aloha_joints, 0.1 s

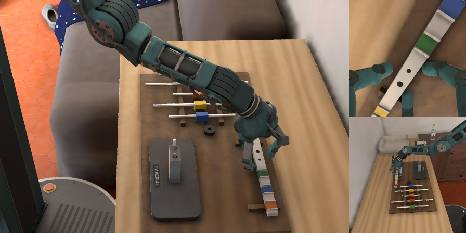R joints 12 36 42 34 -38 134, 647 -74 36, 14 4 -99, -96 -25 -15, 49, tips 0 -33 152, 28 16 152, -29 17 152. Torso joints 813. Camera 596 -924 916, -13 72 -68, 98 20 2
[0.213, 0.625, 0.740, 0.588, -0.662, 2.333, 0.33, 0.000, -0.033, 0.152, 0.028, 0.016, 0.152, -0.029, 0.017, 0.152, 0.813]

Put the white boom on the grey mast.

[0.213, 0.629, 0.720, 0.600, -0.647, 2.316, 0.34, 0.000, -0.033, 0.152, 0.029, 0.016, 0.152, -0.029, 0.017, 0.153, 0.813]
